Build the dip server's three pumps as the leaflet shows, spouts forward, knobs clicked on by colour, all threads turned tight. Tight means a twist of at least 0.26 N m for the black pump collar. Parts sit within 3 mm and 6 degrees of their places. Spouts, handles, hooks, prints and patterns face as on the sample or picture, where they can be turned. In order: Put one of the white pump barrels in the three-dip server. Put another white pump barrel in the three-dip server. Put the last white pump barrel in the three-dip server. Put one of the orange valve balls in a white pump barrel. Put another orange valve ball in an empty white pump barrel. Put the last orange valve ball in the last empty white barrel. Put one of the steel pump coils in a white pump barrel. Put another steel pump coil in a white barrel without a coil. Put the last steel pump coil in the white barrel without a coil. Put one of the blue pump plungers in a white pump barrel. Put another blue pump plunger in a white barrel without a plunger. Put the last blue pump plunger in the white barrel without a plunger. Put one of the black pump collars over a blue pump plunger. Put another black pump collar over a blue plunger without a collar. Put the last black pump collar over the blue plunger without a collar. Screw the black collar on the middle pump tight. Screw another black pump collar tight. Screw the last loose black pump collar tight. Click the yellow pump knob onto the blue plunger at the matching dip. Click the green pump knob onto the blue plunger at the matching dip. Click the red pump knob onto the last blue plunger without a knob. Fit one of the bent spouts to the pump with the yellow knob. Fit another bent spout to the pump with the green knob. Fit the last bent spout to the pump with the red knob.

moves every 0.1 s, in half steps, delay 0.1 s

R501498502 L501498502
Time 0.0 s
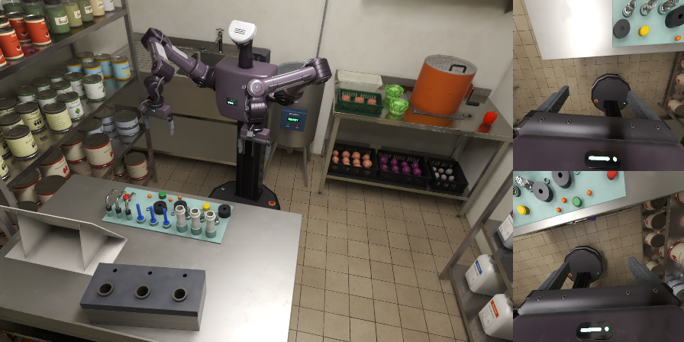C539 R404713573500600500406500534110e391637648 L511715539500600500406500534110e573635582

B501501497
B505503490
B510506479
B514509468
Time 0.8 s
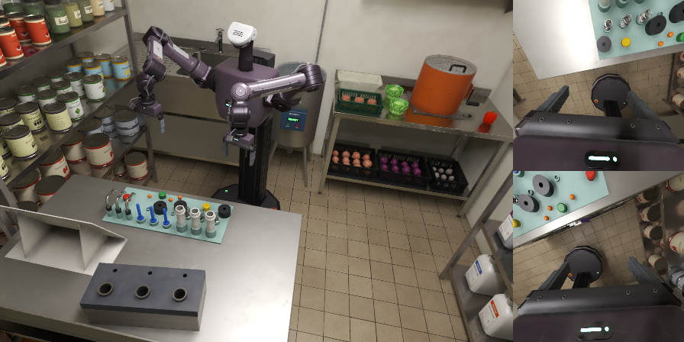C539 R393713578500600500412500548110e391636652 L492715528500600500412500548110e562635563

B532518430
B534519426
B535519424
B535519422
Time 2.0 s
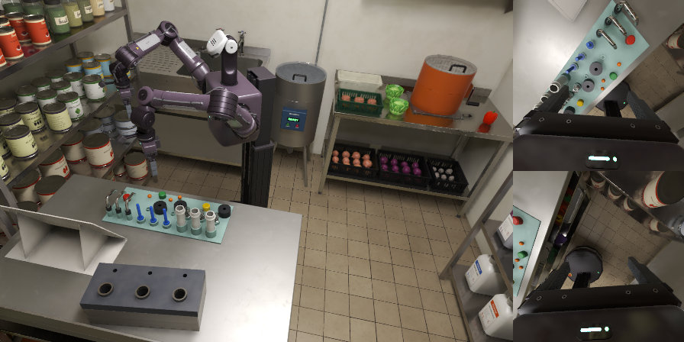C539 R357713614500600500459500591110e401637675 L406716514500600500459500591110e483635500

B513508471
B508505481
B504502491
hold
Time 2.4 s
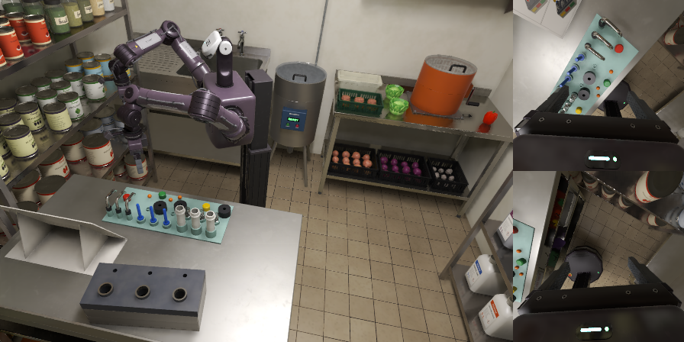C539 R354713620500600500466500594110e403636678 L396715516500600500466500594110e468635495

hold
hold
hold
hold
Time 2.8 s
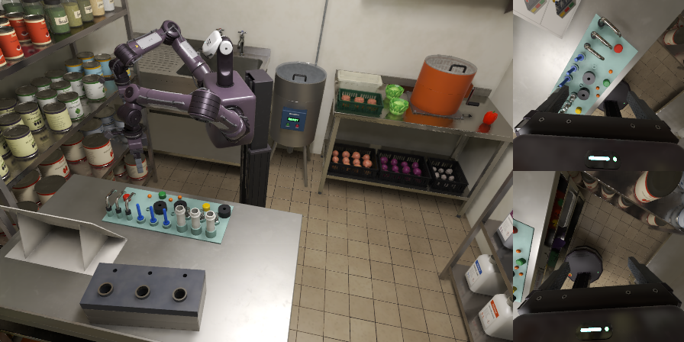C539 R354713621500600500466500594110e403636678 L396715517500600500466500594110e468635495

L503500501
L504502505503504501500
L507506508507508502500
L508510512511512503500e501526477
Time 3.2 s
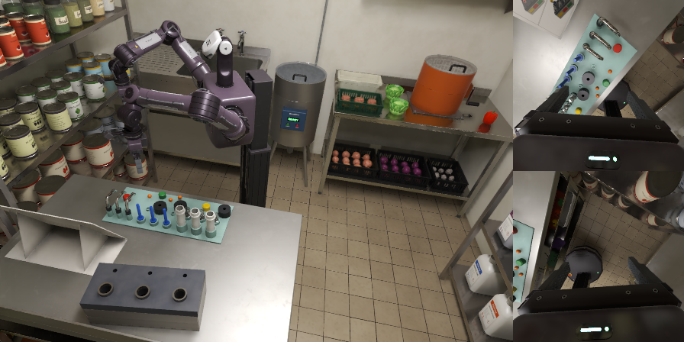C539 R354713621500600500466500594110e403637678 L396716517500600501468499595110e468636495

L509514516516516503500e500536468
L512518517518520505500e505542463
L513518519519524506500e512548458
L514516518522524510500e519556456
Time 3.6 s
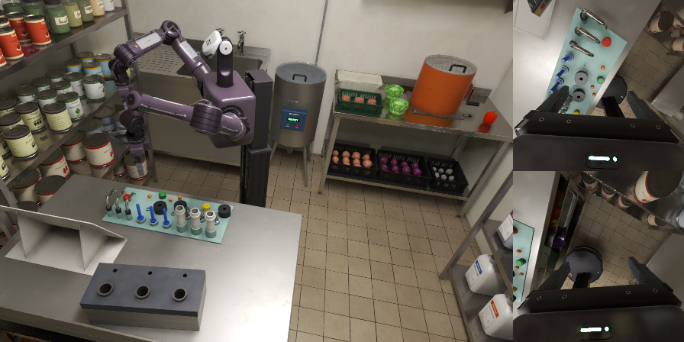C539 R354713620500600500466500594110e403636678 L397719521498599514481486597110e470643488

L516514516523524513500e527562455
L518510511525526517500e536568457
L518508505524524522500e546570460
L520506496521520525500e554570465
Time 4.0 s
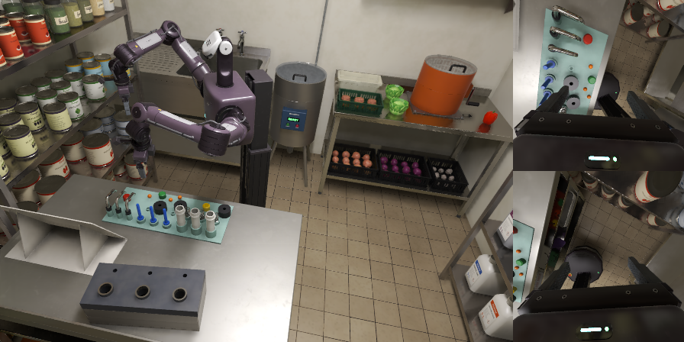C539 R354713621500600500466500594110e403637678 L400722524491594532503468595110e477656478

L522504489517518526500e560574470
L525502479512516530500e565572481
L525502468508512531500e576566488
L529502461504510530500e579556497
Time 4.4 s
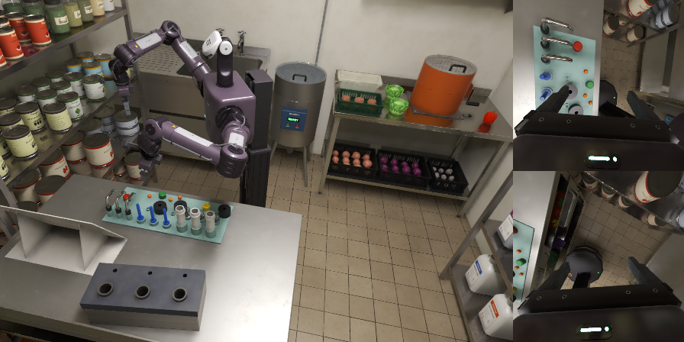C539 R354713620500600500466500594110e403637678 L405723520476586544523461589110e492672472

L534502455499506528500e582546505
L536502450494502525500
L540502449489502525500
Re496502495 L544502448484500522500e578524525
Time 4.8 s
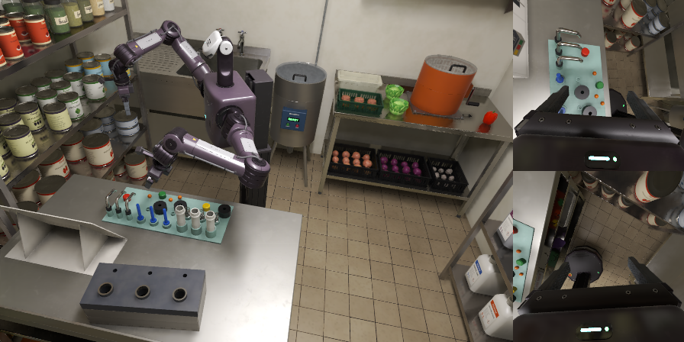C539 R354713620500600500466500594110e403637678 L413724509460581543534469589110e511684473

L544502450482498516500e571512529
L543502452481498513500e562504528
L541500457480500511500e554500529
L538500462482500508500e546498525
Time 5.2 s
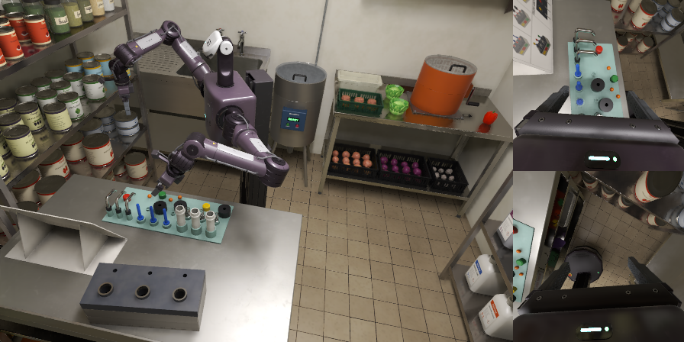C539 R354713620500600500466500594110e403637678 L422725498450580532537486592110e528688480

L534500470485498505500e537498524
L529498478486498502500e527494518
L520498485490500501500e516494511
L512498492494500500500e508494506
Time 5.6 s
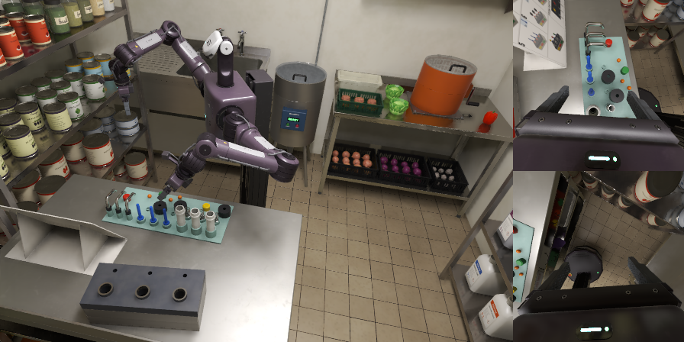C539 R354713620500600500466500594110e403637678 L429725491447582522536498593110e537687486

Re499498496 L506500498e503498501
L503498501
hold
hold
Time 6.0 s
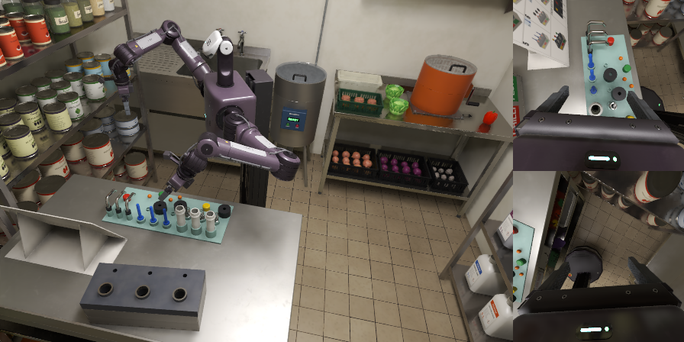C539 R354713620500600500466500594110e403636677 L430725490447582521536500593110e538686487

hold
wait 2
L504496505
hold
hold
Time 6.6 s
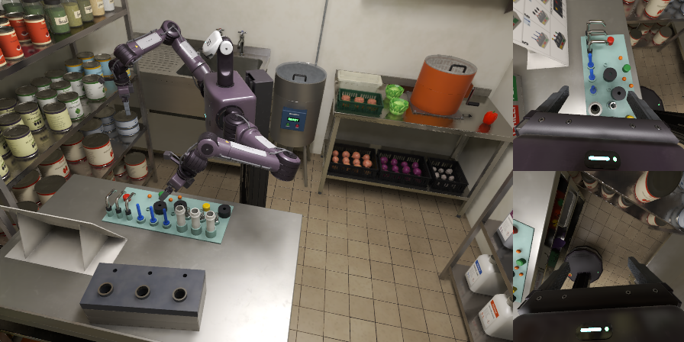C539 R354713620500600500466500594110e403636677 L430725490447582521536500593110e538686487

hold
L506508498501500502460
L511520494501500502460
L520538489500500500460
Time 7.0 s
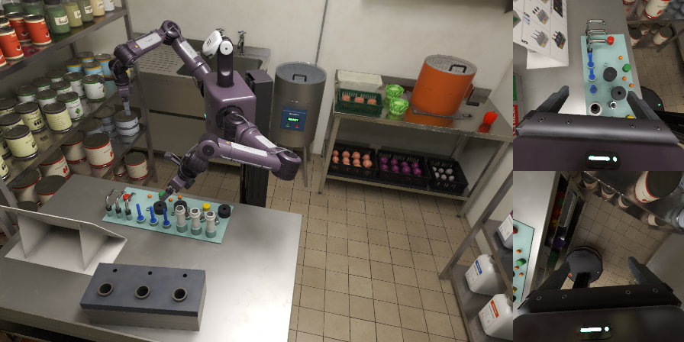C539 R354713620500600500466500594110e403636678 L431726490446582521536500593110e539687488

L527552485
L527554485498498501460
L522548489498498501466
L513532496
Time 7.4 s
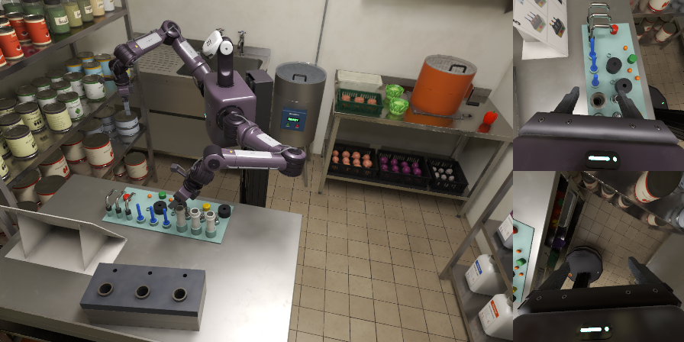C539 R354713620500600500466500594110e403636678 L436737487446582520536500593064e545686493

L508518498500500500500
L503508501
L501502502
hold
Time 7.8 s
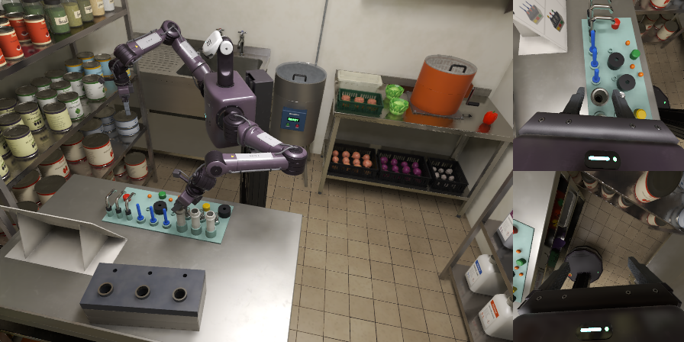C539 R354713620500600500466500594110e403636677 L437741486446582521536500593052e546685494

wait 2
L500500506
L501502510e497508499
L502502512500502500500
L501502510
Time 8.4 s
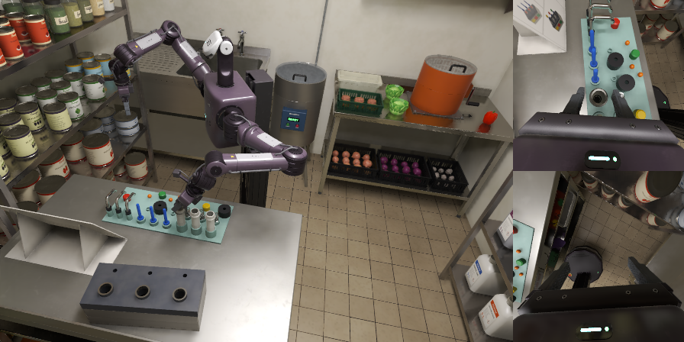C539 R354713620500600500466500594110e403636677 L437742487446582521536500593052e546686494

L500506506
L501512504
L501518502
L501522502
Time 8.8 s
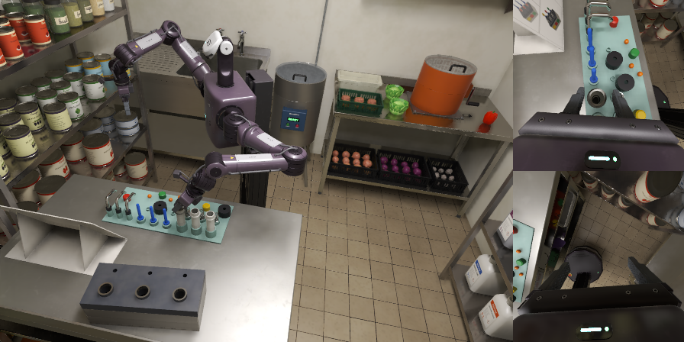C539 R354713620500600500466500594110e403637677 L437744488447582521537500593052e546686494

L501518502
L503512501
L503506501
hold
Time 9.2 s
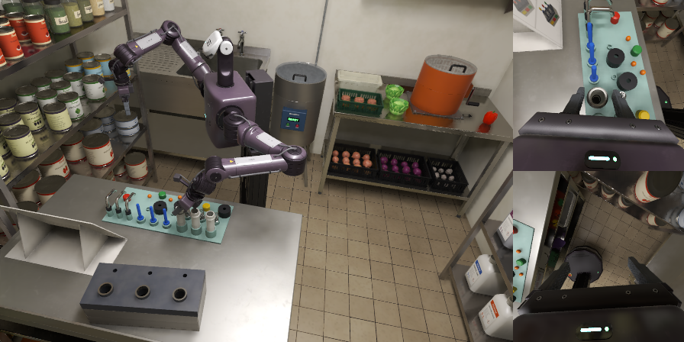C539 R354713620500600500466500594110e403637677 L437748488447582521537500593052e546686494

hold
L501498504500500500477
hold
hold
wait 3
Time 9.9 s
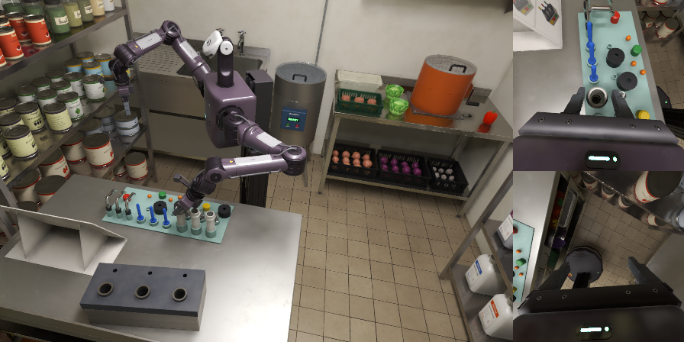C539 R354713620500600500466500594110e403637677 L437748488447582521537500593043e546685494

hold
hold
hold
L501500504500500500496
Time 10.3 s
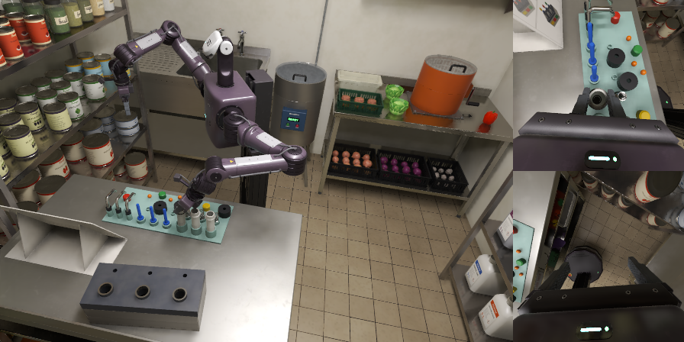C539 R354713620500600500466500594110e403637677 L437748488446582521537501593032e546685494

hold
hold
L501500502502500499500
hold
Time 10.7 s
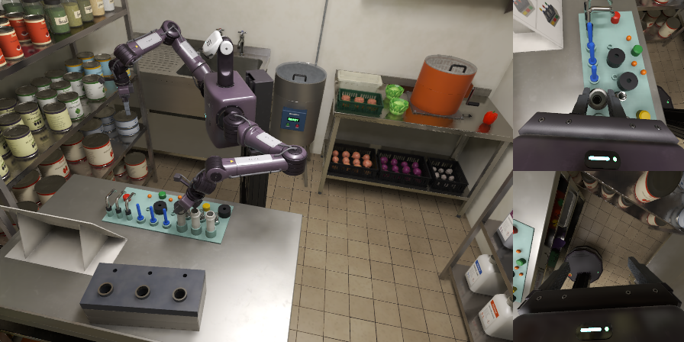C539 R354713620500600500466500594110e403637677 L437748488446582520537501593032e546685494

hold
hold
L503488503
L503470503
L501444504
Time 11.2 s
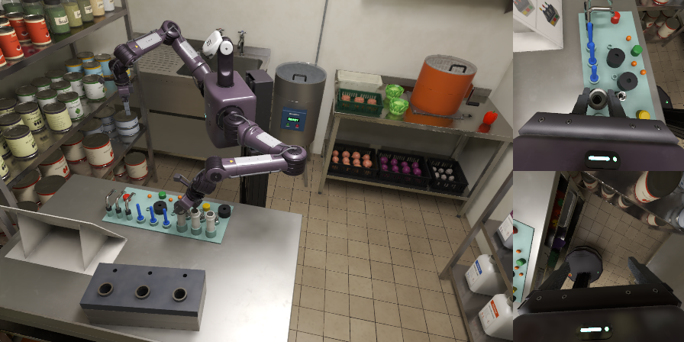C539 R354713620500600500466500594110e403637677 L437747488446582521537500593032e546685494

L501422504e493508492
L501408504e487510487
L501404502e486496482
L500416500e486474488
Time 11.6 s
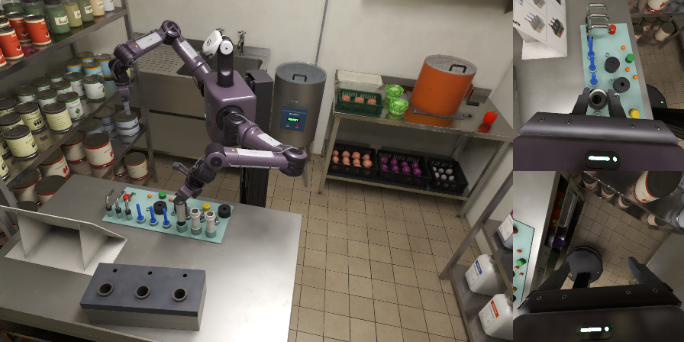C539 R354713620500600500466500594110e403636678 L437732488446582521536500593032e546687494

L498432501e491466490
L499454504e492476494
L501472504e497486497
L501486502e499494496
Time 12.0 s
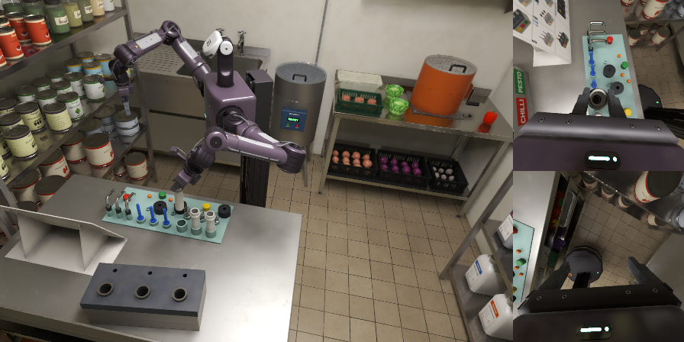C539 R354713620500600500466500594110e403637677 L437717488447582521537500593032e544681492

Le495496497
hold
hold
hold
